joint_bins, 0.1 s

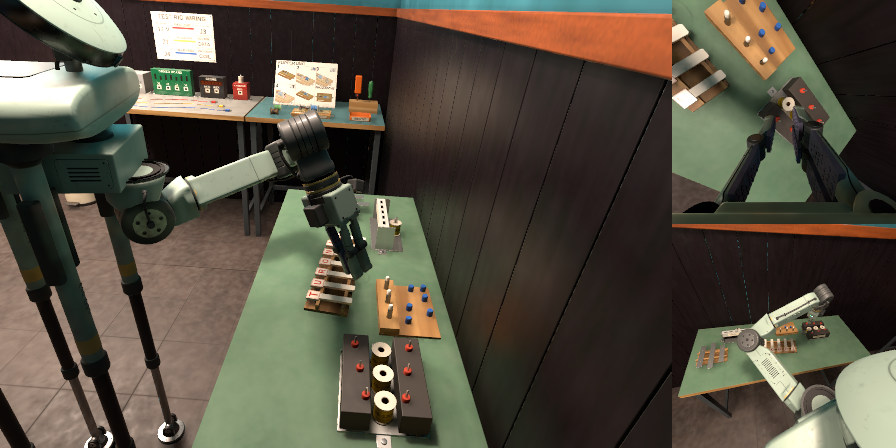R joints -26 102 60 112 -91 -98 56, 654 -262 198, 37 -24 -90, 52 -75 42, 21. Torso joints 618. Base. Camera 511 -833 607, 16 86 -49, 99 -15 6

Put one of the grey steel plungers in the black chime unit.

130 132 137 112 119 127 133 45 129 128 128 128
